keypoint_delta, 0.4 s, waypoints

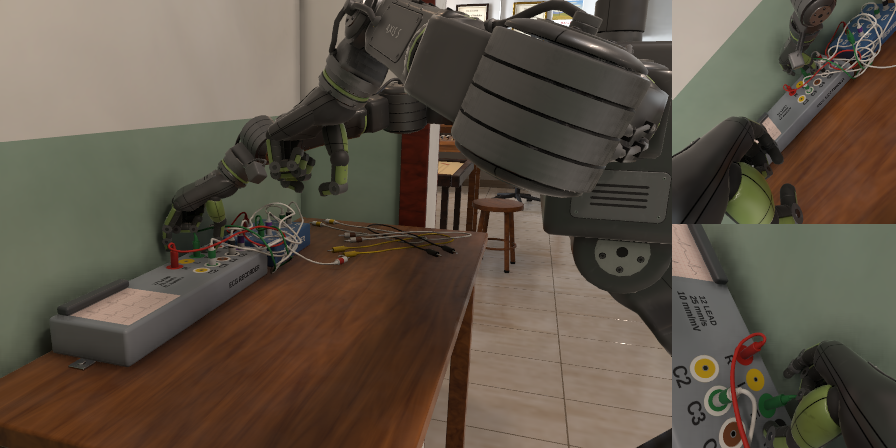R -245 265 945, -14 98 15, -97 -11 -22, 34, tips 15 17 124, 15 88 125, 6 43 72, -10 41 62, -22 39 56. L -31 130 688, 0 100 0, 84 0 -55, 13, tips 17 -27 106, 17 -67 108, 7 -44 74, -10 -41 66, -21 -39 59. Base. Camera 333, 0 23 97, 100 -1 0

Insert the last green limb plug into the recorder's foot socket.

R507496480530502507474497494t500473499i500502500m500501505r500500503l501500503 L499501501504499498496499503t500500500i500500500m500500499r500500500l500500500 B500500500
